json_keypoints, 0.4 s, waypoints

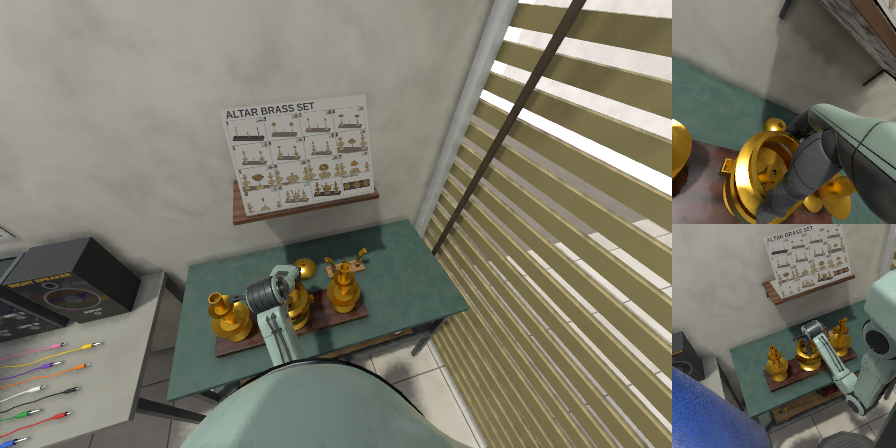R 522 70 197, 0 0 -100, 96 -29 0, 110, tips 19 -13 147, 27 116 150, 5 116 150, -16 110 146. Base. Head -12 46. Camera 108 -17 936, 67 -15 -72, -21 -98 0
{"arm": {"points": [521.2, 69.7, 316.8, 459.3, 88.4, 196.6, 584.1, 51.2, 197.1], "thumb": [18.9, -13.4, 147.3], "index": [27.0, 115.8, 150.2], "middle": [5.1, 116.1, 149.5], "ring": [-16.3, 110.5, 145.5]}, "base": [0.0, 0.0, 0.000], "head": [-0.215, 0.810]}

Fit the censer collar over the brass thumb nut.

{"arm": {"points": [516.9, 66.8, 310.8, 461.6, 83.4, 190.8, 572.2, 50.2, 190.8], "thumb": [17.3, 24.8, 152.5], "index": [26.3, 98.0, 151.9], "middle": [5.3, 100.2, 148.9], "ring": [-15.9, 105.7, 146.0]}, "base": [-0.2, 0.0, 0.000]}
